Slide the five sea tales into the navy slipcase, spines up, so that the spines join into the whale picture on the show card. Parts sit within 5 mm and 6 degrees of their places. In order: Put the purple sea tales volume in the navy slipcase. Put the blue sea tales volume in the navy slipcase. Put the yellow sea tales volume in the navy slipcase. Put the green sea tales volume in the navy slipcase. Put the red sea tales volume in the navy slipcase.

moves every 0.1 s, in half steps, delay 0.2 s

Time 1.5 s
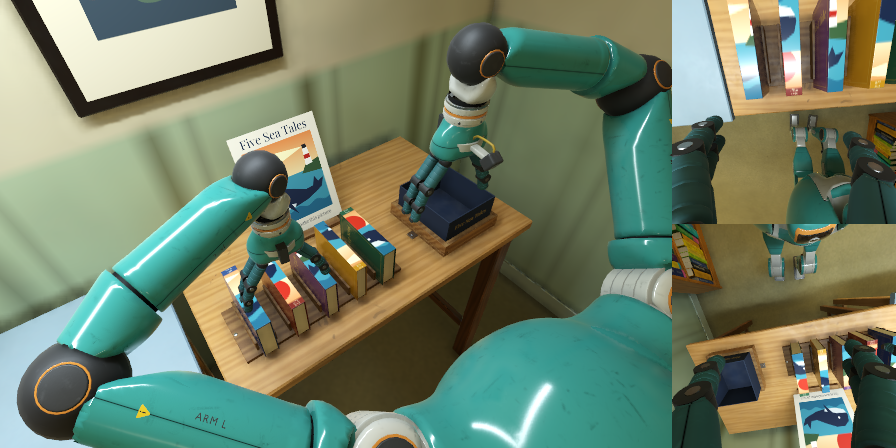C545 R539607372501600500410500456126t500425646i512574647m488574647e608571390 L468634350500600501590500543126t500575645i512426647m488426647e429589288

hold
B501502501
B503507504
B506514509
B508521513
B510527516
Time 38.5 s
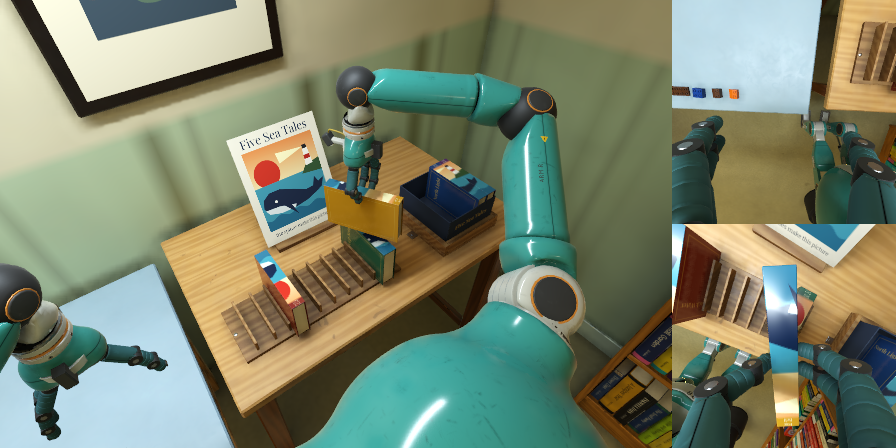C545 R508633410505600500531498595022t500481645i512520646m488520646e579588400 L407633304500600501583500555126t500575645i512426647m488426647e396600234

R562498541494408492500
R562498541492408493500e534512495
R563498540491408492500e534508492
R563498540490408494500e532512494
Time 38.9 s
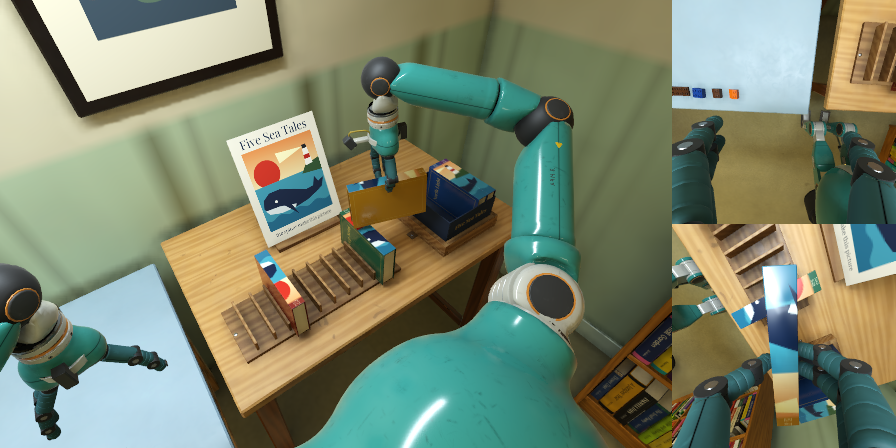C545 R521633419510600500463503593022t500481645i512520646m488520646e588592400 L407634304500600501583500555126t500575645i512426647m488426647e396600234

R563498540488408492500e529514494
R563498540488408492500e524510494
R563498540487408494500e525510493
R562498539485408492500e522508493
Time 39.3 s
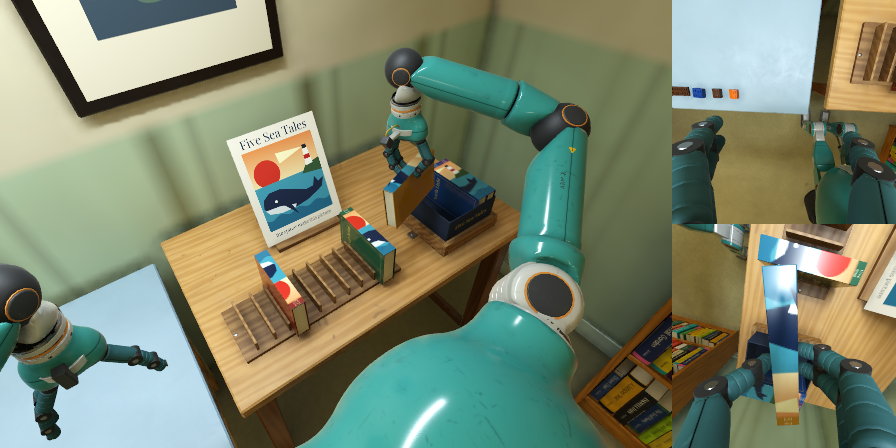C545 R536633428514599500413513548022t500481645i512520646m488520646e594595399 L407634304500600501583500555126t500575645i512426647m488426647e396600234

R562498539485410492500
R559498539484416494500
R555500535484422494500e514502493
R540502524488440495500e511498494
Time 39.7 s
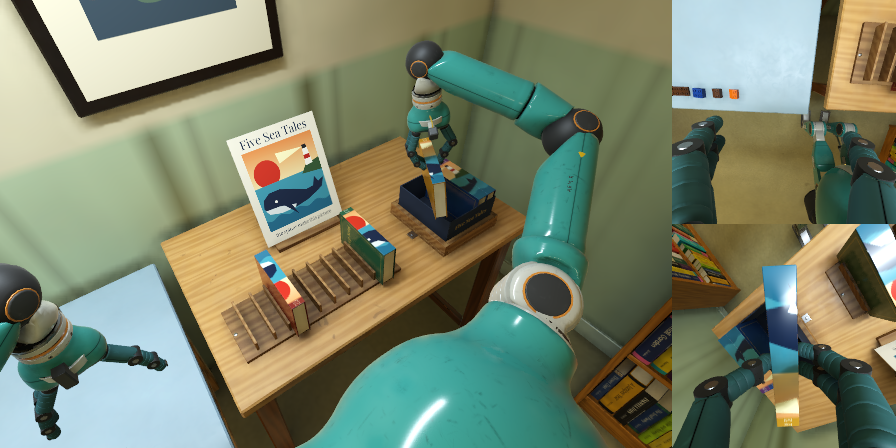C545 R549633437519598500403518482022t500481645i512520646m488520646e599597397 L407634304500600501583500555126t500575645i512426647m488426647e396600234

R526502515493460496500e507498495
R513504509497478497500
R505504504500492497500
hold
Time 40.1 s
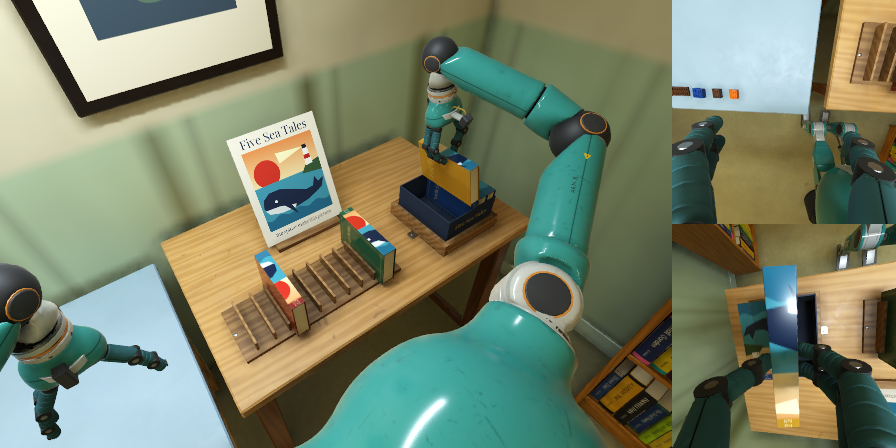C545 R557633442522598499419518445022t500481645i512520646m488520646e601597396 L407634304500600501583500555126t500575645i512426647m488426647e396600234

R500500500
R500498500500500500500
R498498499
hold
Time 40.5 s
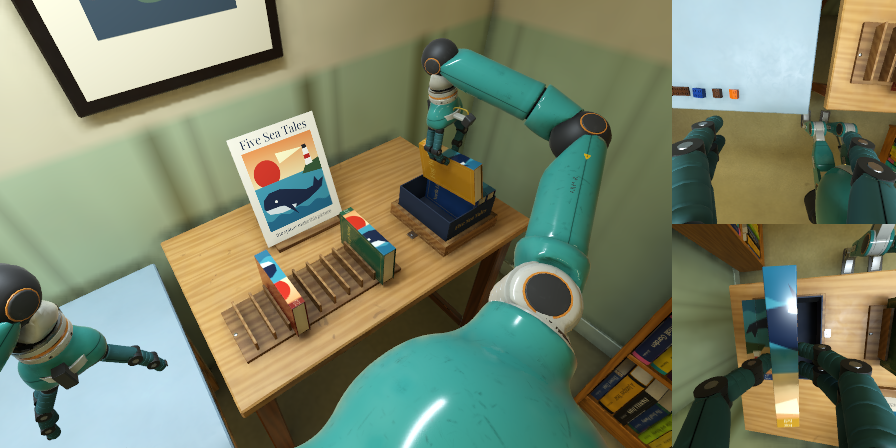C545 R558634442523597500420519443022t500481645i512520646m488520646e601597396 L407634304500600501583500555126t500575645i512426647m488426647e396600234

hold
R497512513
R493524523
R493524520
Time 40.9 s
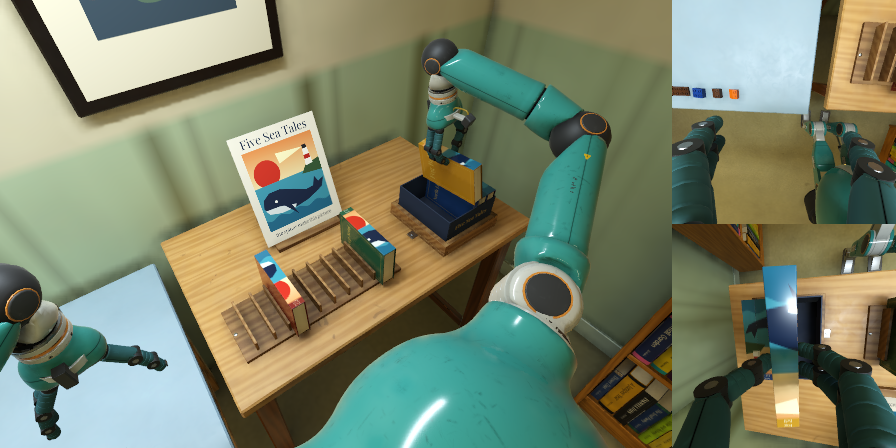C545 R557635443522597500420518443022t500481645i512520646m488520646e600598397 L407634304500600501583500555126t500575645i512426647m488426647e396600234

R497520513
R498518509
R498520506t500522490i500480492
R503528500504498501500
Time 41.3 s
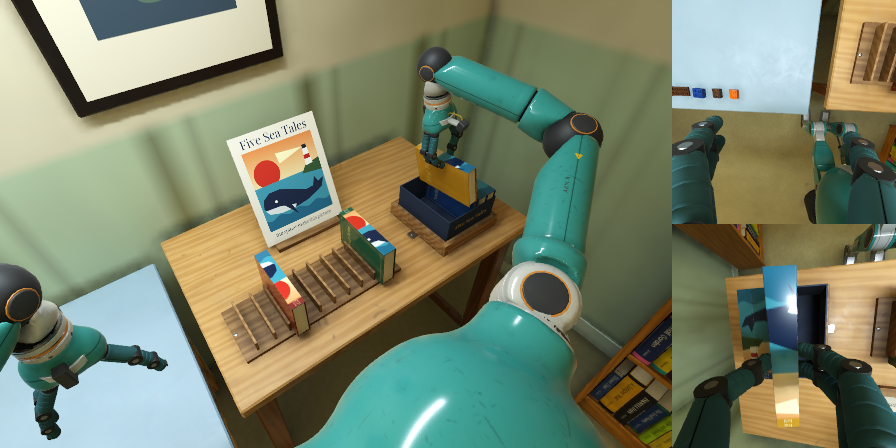C545 R556641447522597500420518443022t500481645i512520646m488520646e599599398 L407634304500600501583500555126t500575645i512426647m488426647e396600234

R509534492507498504500
R515544489512500508500
R516554490513500509500t500521491i500482493m500482494
R512556492509500508500t500519493i500483494m500484495
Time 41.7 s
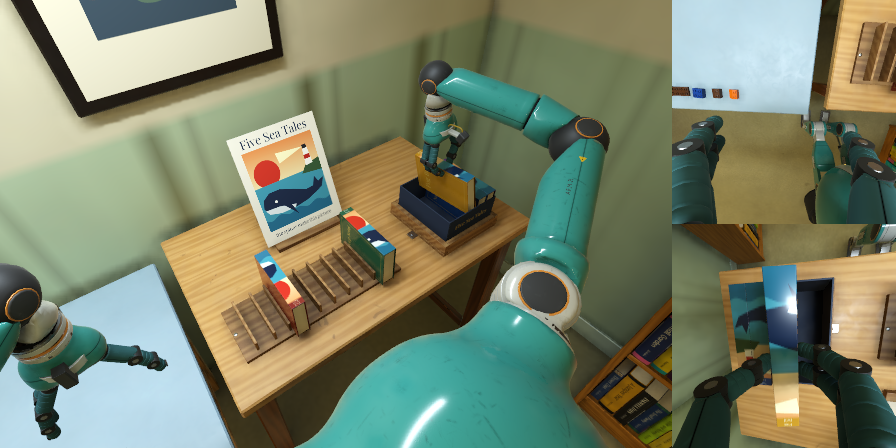C545 R558649446520598505420519444022t500481645i512520646m488520646e604601396 L407634304500600501583500555126t500575645i512426647m488426647e396600234

R505552497505500504500t500517493i500485494m500486495
R501542498t500516494i500486495m500487496
R500532500t500515494i500487495m500488496
R501518498t500514495m500489496
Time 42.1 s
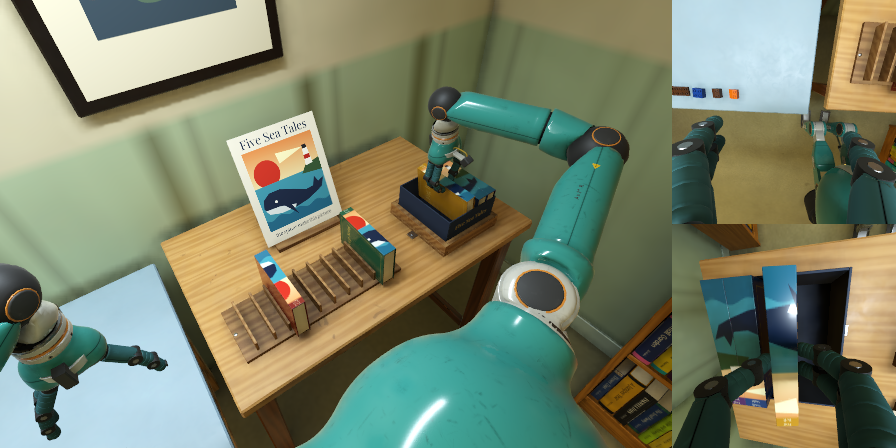C545 R559661445516598509419519444023t500480645i512520646m488520646e609604393 L407634304500600501583500555126t500575645i512426647m488426647e396600234

R501508498i500488496
Rt500513496m500489497
R498500499i500489496m500490497
hold
R500500500t500512495i500490496m500491497
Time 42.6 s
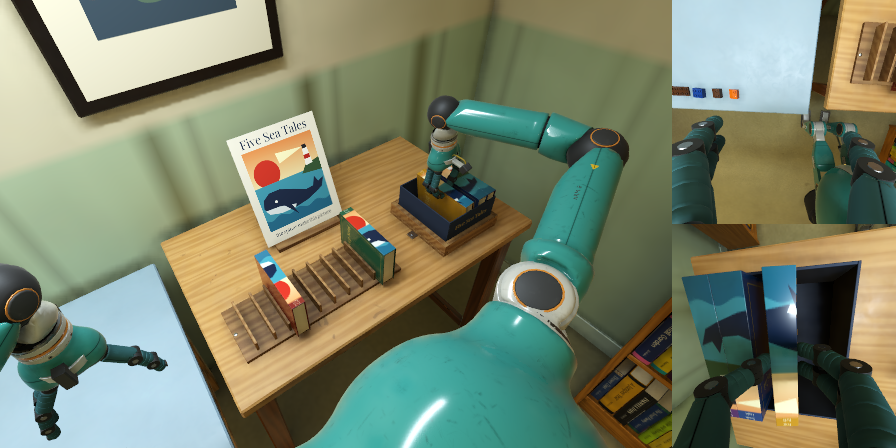C545 R560663445516598509419519444023t500480645i512520646m488520646e610604393 L407634304500600501583500555126t500575645i512426647m488426647e396600234

R500502500t500509497i500492498m500493498
Rt500503499i500497499m500498499
R498498499501500498500t500499500i500501500m500501500
R498492499505500491500t500498500i500502500m500502500
R500486500509500487500t500497500i500503500m500503500
R507486504509500487500i500503500m500503500
R518490510508500488500i500502500m500502500
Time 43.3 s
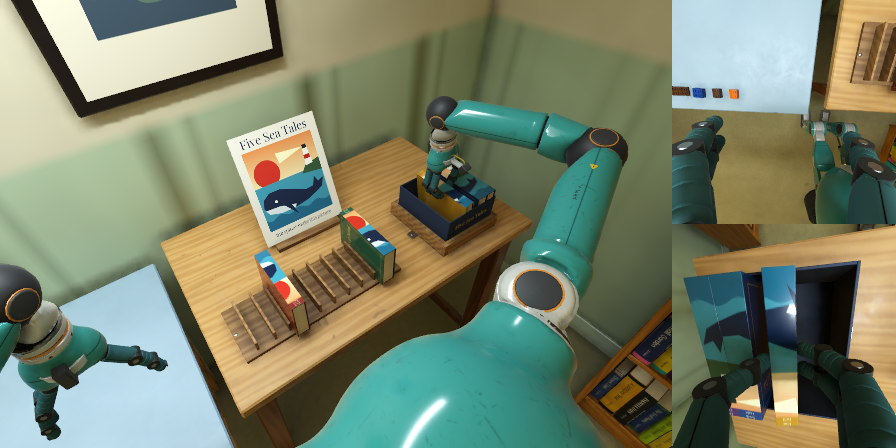C545 R559662445520597512420523445027t500477646i512522647m488522646e608604394 L407634304500600501583500555126t500575645i512426647m488426647e396600234

R521496513t500499500i500501500
R516500512t500496500i500502500m500502500
R506496505499500502500m500502500
R498490499i500502500
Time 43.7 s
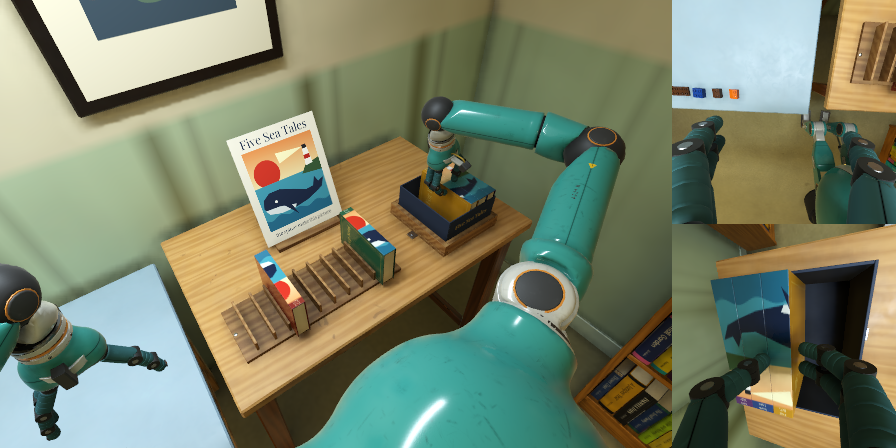C545 R563661447526595516422531446031t500476646i512524647m488524646e609604394 L407634304500600501583500555126t500575645i512426647m488426647e396600234

R497478497499500502500
R497470497t500496500i500504500m500504500
R487464491500500503500t500492500i500508500m500509500
R471462482499500504500i500508500m500508500e489488504
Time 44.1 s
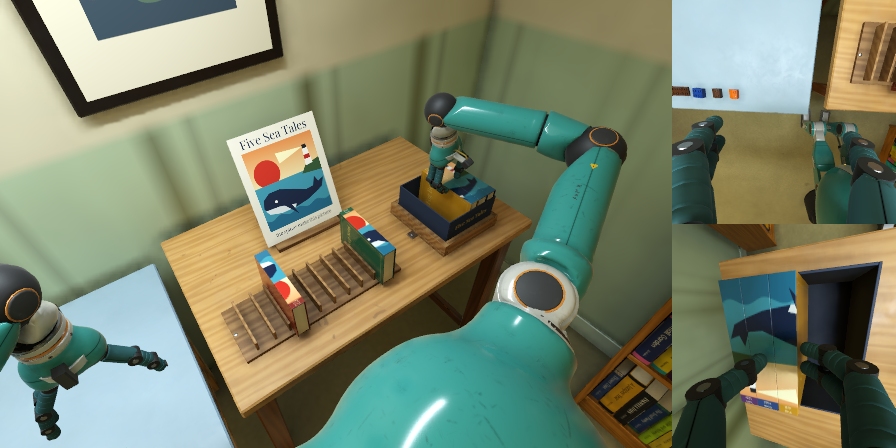C545 R563657447525596515421530446036t500473645i512526647m488526647e609603394 L407634304500600501583500555126t500575645i512426647m488426647e396600234

R445474465495500506500e479484508
R423488451492500509500
R411496443492500512500
R408500441492500512500
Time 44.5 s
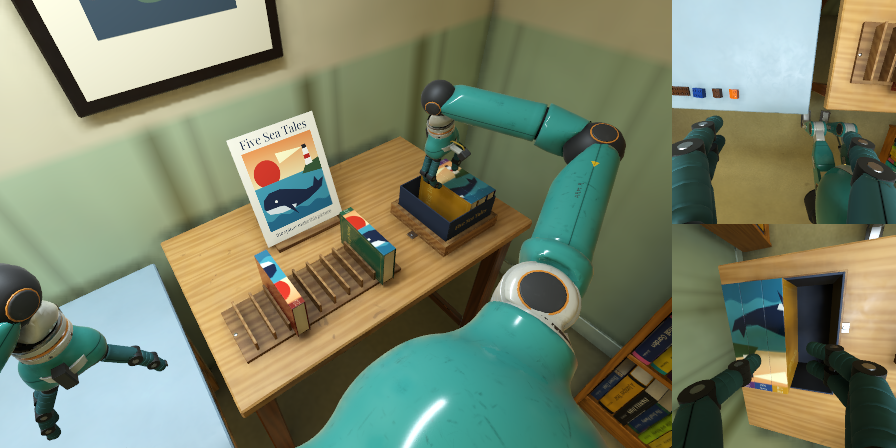C545 R552651440521597513420524445051t500465645i512534647m488534647e605601395 L407634304500600501583500555126t500575645i512426647m488426647e396600234

R407500439491500513500
R407500439491500513500
R407500439491500513500e453488517
R408500441491500513500
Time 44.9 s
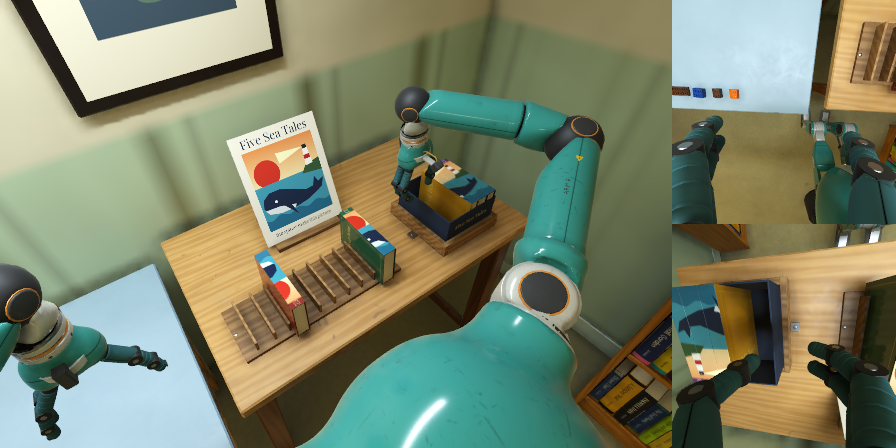C545 R534650428513599508418515444052t500465645i512534647m488534647e596600400 L407634304500600501583500555126t500575645i512426647m488426647e396600234

R411500443491500513500
R420500448491500511500
R441500461493500508500
R460500476496500507500
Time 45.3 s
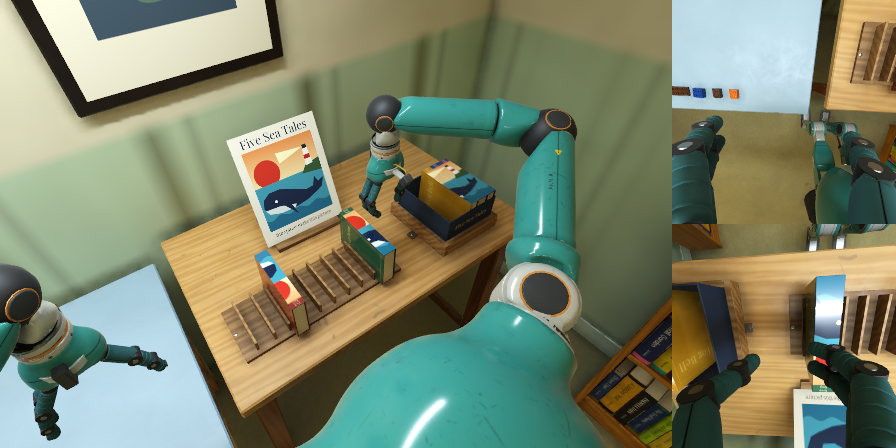C545 R514651415504600501418504443052t500465645i512534647m488534647e585598403 L407634304500600501583500555126t500575645i512426647m488426647e396600234

R478504486
R491506492
R498504499
hold
